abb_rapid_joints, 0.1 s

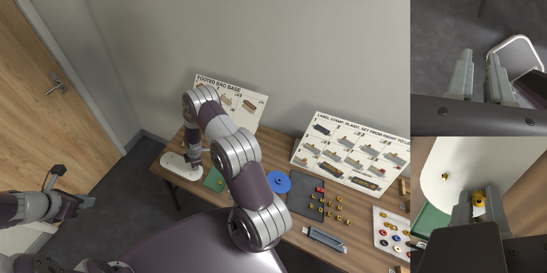R joints -6 53 20 97 1 10 -81, 433 -151 60, 0 0 -100, 100 -8 0, 19. L joints 30 2 18 136 57 27 56, 332 246 294, 30 -26 -92, -67 -74 -1, 18. Torso joints 853. Base. Head -23 53. Camera 12 -28 881, 56 -24 -80, -39 -92 0
T_ROB_R: MoveAbsJ [-5.6,53.3,19.6,96.6,1.4,10.2,-81.3], vmax, fine, tool0;
T_ROB_R: g_MoveTo 19.2;
T_ROB_L: MoveAbsJ [29.6,1.6,18.3,136.2,56.6,27.0,56.0], vmax, fine, tool0;
T_ROB_L: g_MoveTo 18.0;
Set_torso [853.1];
Set_base [0.0,0.0,0.0];
Set_head [-22.8,52.8];

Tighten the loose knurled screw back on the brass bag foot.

T_ROB_R: MoveAbsJ [-5.9,54.1,18.3,97.4,-1.5,10.3,-50.7], vmax, fine, tool0;
T_ROB_R: g_MoveTo 13.4;
T_ROB_L: MoveAbsJ [29.7,1.3,19.0,135.9,56.7,27.0,55.8], vmax, fine, tool0;
Set_base [-0.1,0.1,0.0];
